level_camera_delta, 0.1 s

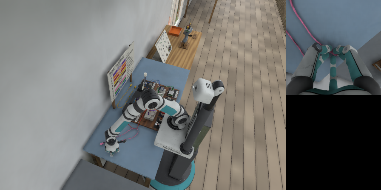R -180 1365 588, 0 100 0, -63 0 -78, 27, tips 0 -19 147, 11 -3 143, 15 19 147, -12 16 146, -21 -6 147. Base. Camera 2196, 3 76 65, 100 -4 0

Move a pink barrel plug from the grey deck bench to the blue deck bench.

R500477500499501500516t500493499i513495502m503505499r496506499l494497499 B500500500
